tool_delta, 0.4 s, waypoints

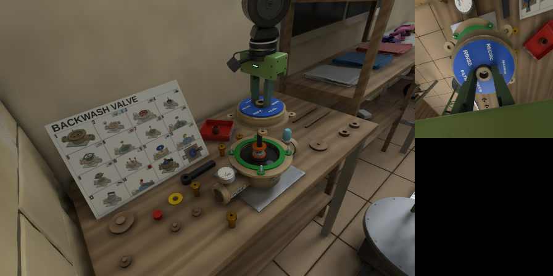R 118 285 545, 0 100 0, -61 0 80, 31. Base. Camera 529, -6 57 82, 99 11 0

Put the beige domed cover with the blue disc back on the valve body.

R523481518500501500487 B500500500
